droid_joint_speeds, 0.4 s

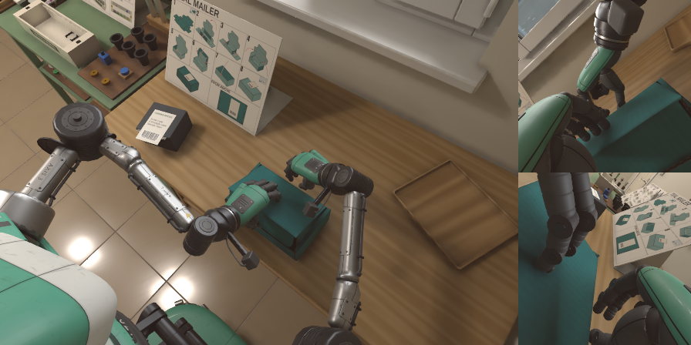R joints 72 16 -56 56 96 -64 -61, 622 15 61, 3 24 -97, 13 96 24, 17, tips 15 31 124, 24 62 125, 6 63 125, -10 40 66, -21 39 60. L joints 98 30 -104 123 24 -88 102, 495 10 103, 34 2 -94, -94 -1 -34, 62, tips 13 -5 123, 21 -81 125, 5 -81 125, -12 -81 122, -27 -83 109. Torso joints 205. Base. Camera 267 -259 870, 33 39 -86, 65 -75 -9

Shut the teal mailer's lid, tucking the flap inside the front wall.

[0.00, 0.01, 0.00, 0.02, 0.00, 0.00, 0.01, 0.83, 0.000, 0.000, 0.000, 0.000, 0.000, 0.000, 0.000, 0.000, 0.000, 0.000, 0.000, 0.000, 0.000, 0.000, 0.000, 0.08, 0.03, 0.19, -0.15, 0.66, 0.15, -0.27, 0.38, 0.000, 0.000, 0.000, 0.000, 0.000, 0.000, -0.001, 0.003, 0.000, 0.000, 0.000, 0.000, 0.000, 0.000, 0.000, -0.003, 0.000, 0.000, 0.000]
